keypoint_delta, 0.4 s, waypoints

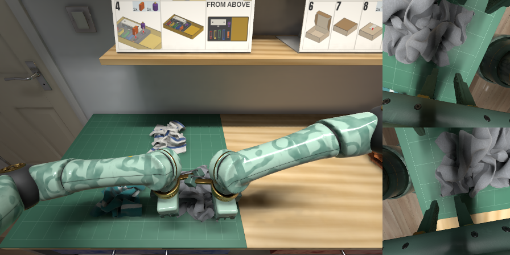R 77 507 192, -3 100 2, -5 -2 100, 32. L -52 510 198, 7 100 1, 9 0 -100, 32. Base. Head 0 43. Camera 1367, 0 68 73, 100 0 0

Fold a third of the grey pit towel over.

R501519495491498495497501495 L503516501490500496499502496 B500500500 E500500
